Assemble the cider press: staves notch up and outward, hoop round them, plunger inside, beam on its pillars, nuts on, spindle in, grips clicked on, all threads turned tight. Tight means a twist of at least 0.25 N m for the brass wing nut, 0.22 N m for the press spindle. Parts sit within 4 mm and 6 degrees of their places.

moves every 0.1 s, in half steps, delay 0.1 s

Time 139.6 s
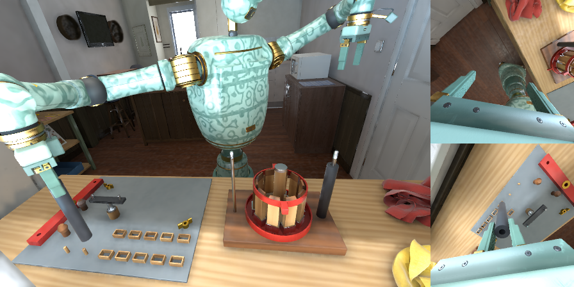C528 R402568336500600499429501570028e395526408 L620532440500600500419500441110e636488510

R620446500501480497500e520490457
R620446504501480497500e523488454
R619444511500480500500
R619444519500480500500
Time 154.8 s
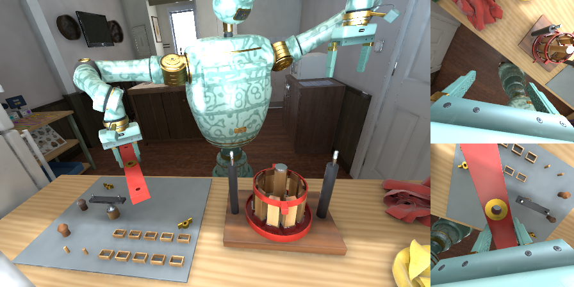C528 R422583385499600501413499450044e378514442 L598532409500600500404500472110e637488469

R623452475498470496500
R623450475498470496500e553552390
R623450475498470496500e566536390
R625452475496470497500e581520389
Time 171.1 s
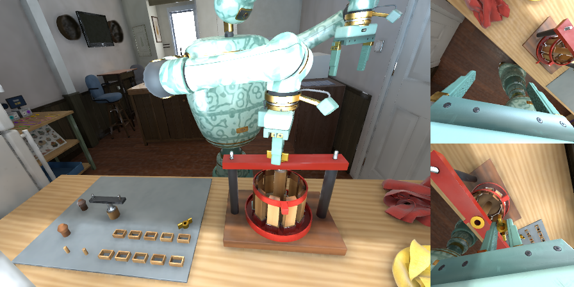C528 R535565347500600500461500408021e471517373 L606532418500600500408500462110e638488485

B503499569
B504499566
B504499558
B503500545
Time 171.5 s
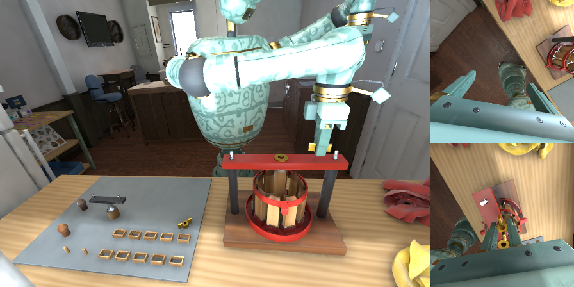C528 R560565353499600500478500402021e489517368 L617532435500600499416500446110e637488503

B501500529
B500500513
hold
hold
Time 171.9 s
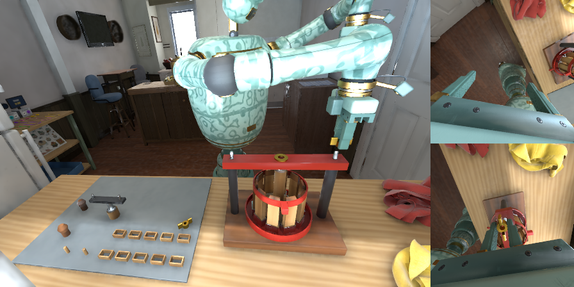C528 R572565358499600500488500401021e500517365 L622532445500600499421500438110e635488515

hold
hold
hold
hold
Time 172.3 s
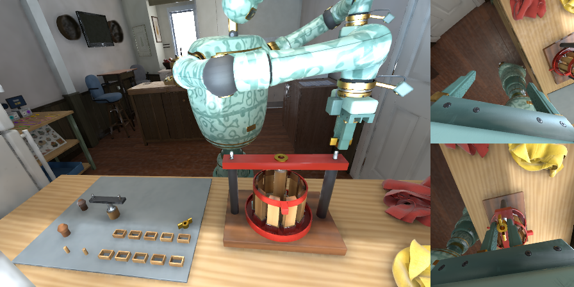C528 R572565358500600500487500401021e500517365 L622532445500600500421500439110e635488515

hold
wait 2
R492508498
R484518495498500501500
R486524496
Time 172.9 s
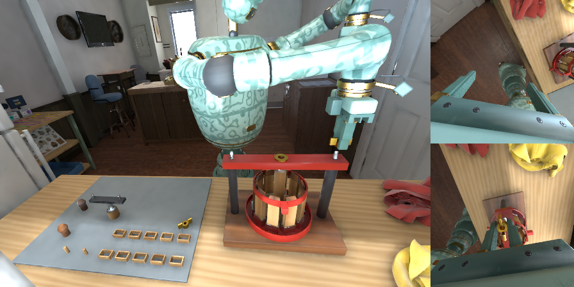C528 R572566358500600500487500401021e500518365 L622532445500600500421500439110e635488515

R495524498
R498516501
hold
R498516501502500504500
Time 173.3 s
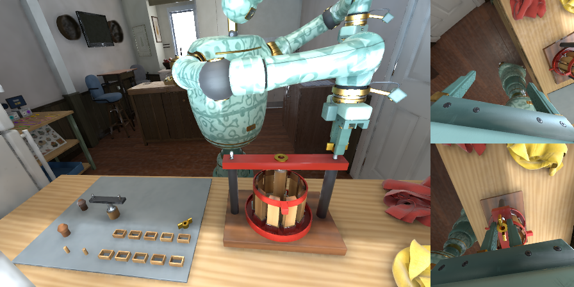C528 R570569357500600498487498401021e498519364 L621532445500600499421500439110e635488515

hold
hold
R503510501
R504508500
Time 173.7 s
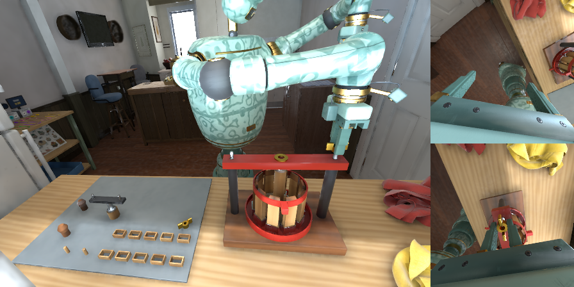C528 R570569357499600498487498401021e498519365 L621532445500600499421500439110e635488515

R502506499
R496502502
R490496503
R490496503
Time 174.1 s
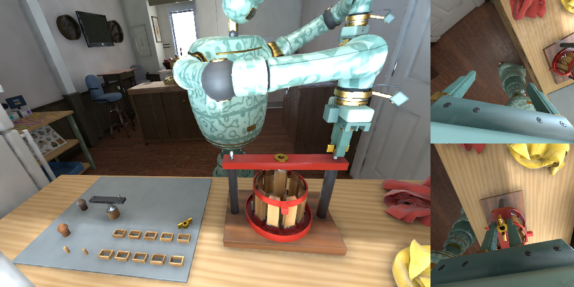C528 R570570357498600499487499401021e499520365 L622532445500600500421500438110e635488515

R495498503
R496498502
R499498503
hold
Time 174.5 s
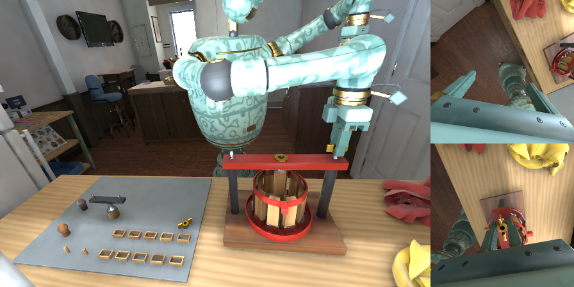C528 R570570357499600499487499401021e498520365 L622532445500600500421500438110e635488515

hold
hold
R498506501
R498514501
R498518501
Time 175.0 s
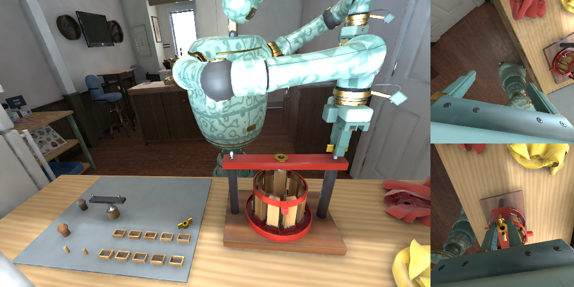C528 R570571357499600499487499401021e498520365 L622532445500600500421500439110e635488515

R498518501500508500500
R498510501500546500500
R498506501498588501500
R498506501497610499500
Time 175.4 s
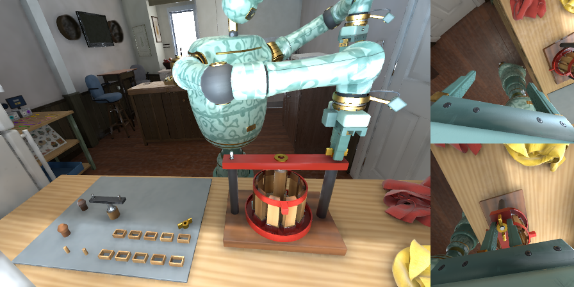C528 R570573357499600499474499403021e499522365 L621532445500600500421500439110e635488515

R498506501497608499537
R498506501498570501500
hold
hold
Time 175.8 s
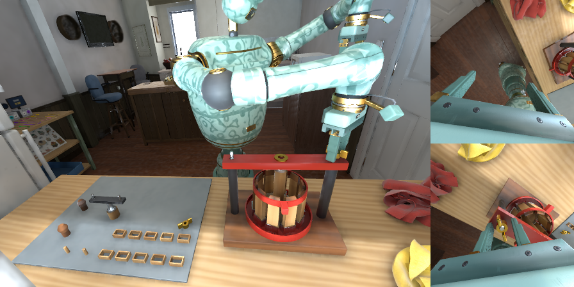C528 R570573357499600500419499442054e499525365 L621532445500600500421500439110e635488515

R498498505e500508500
R498498535500494500500
R502498564500488500500
R519498565500486500500
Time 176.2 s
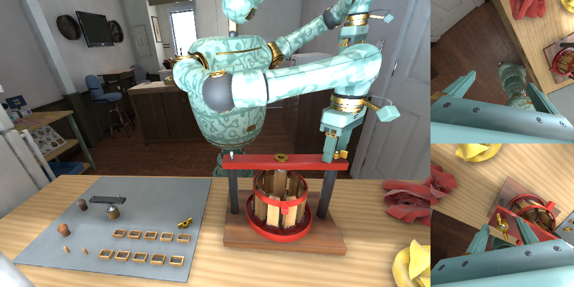C528 R570574360499600500419499442058e498527365 L621532445500600500421500439110e635488515

R538500546500486500500
R553500510500486500500
R557500479500486500500
R542500455500486500500
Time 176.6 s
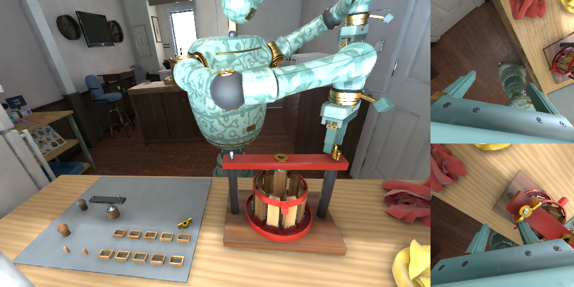C528 R577574369499600499425498434058e505526368 L621532445500600500421500439110e635488515

R518498445500484500500
R486498448499484498500
R458498463499486498500
R437498493499486498500
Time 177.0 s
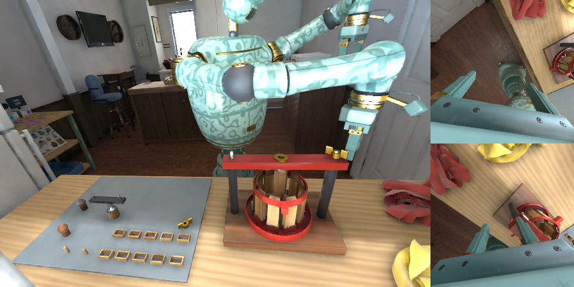C528 R580574358498600499434498425057e508524369 L622532445500600500421500438110e635488515

R430500526500486500500
R446500551501486502500
R472498562501486502500e477512492
R505498556501486502500
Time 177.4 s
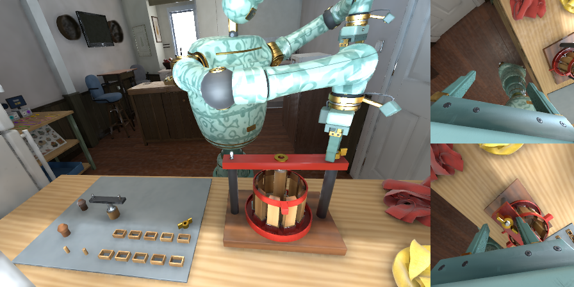C528 R569574362499600499441498419058e497524364 L621532445500600500421500439110e635488515

R533502541500486500500
R556502511502486499500
R565500481502486499500
R545500458500486500500
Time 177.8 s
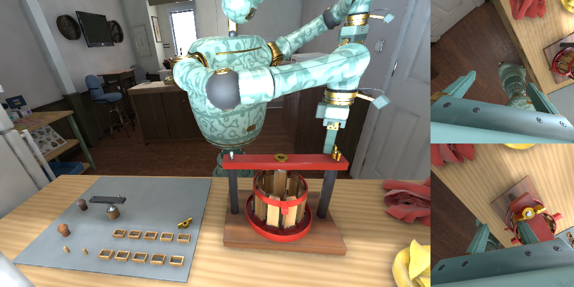C528 R575574370499600499450499414058e503525367 L621532445500600500421500439110e635488515

R516500449500486500500
R482498453500486500500
R456498464499486498500
R432498491499486498500
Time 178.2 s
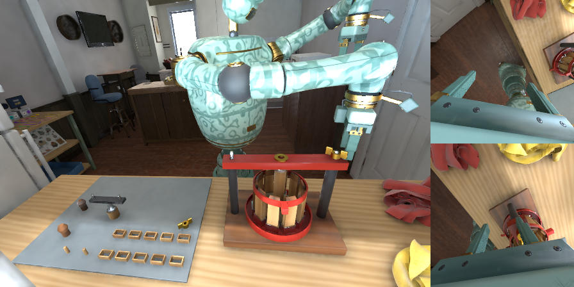C528 R578574360498600500460499408057e505523368 L622532445500600500421500438110e635488515

R422498519500486500500
R441498543499486503500
R475500556501486502500
R512500552501486502500
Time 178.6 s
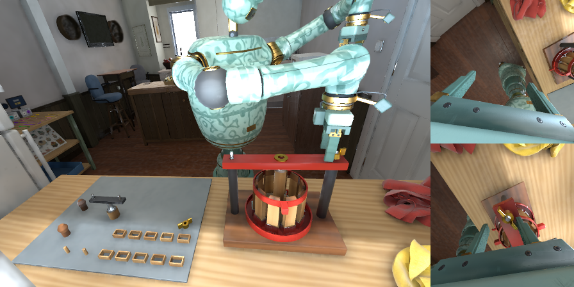C528 R566574365499600499470498405058e494523363 L621532445500600500421500439110e635488515

R539500538501486502500
R559500514500486500500
R566500488502486499500
R544500463502486499500
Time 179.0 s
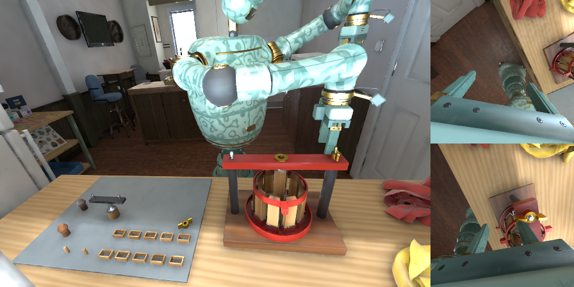C528 R574574370498600499480499402058e504522367 L621532445500600500421500439110e635488515

R511498449500486500500
R475498450499484498500e476502488
R451498463499484498500
R431500485499486498500
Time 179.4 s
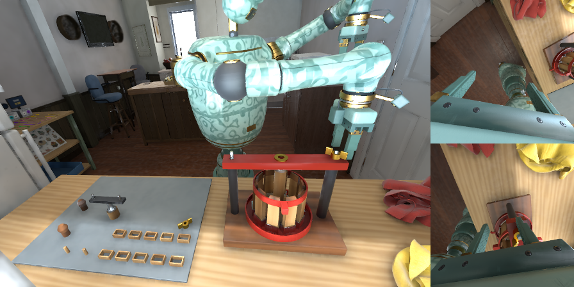C528 R575574361499600500491500400057e502522366 L622532445500600500421500438110e635488515

R424498511498488501500
R445498536500486500500
R476498553501486502500
R514500552501486502500
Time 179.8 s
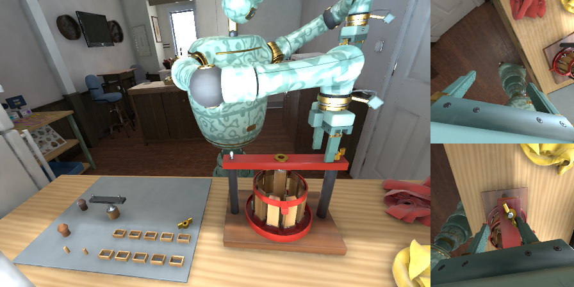C528 R563574364500600499502499400058e491522362 L621532445500600500421500439110e635488515

R544500540501486502500
R560500516500486500500
R562500492500486500500
R540500465502486499500
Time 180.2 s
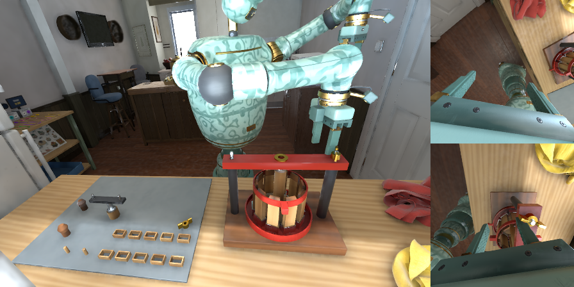C528 R570574371499600499510499401058e499522365 L621532445500600500421500439110e635488515

R513500448502486499500
R474500446499486498500
R443500458499486498500
R429500481500486500500
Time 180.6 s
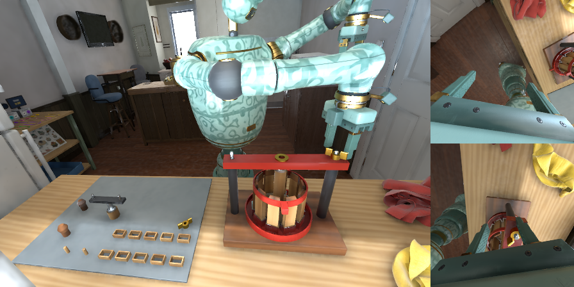C528 R572574361499600499522500402057e498520365 L622532445500600499421500438110e635488515

R433498497498488501500e439506478
R475498491498492501500
R521500480
R542500485
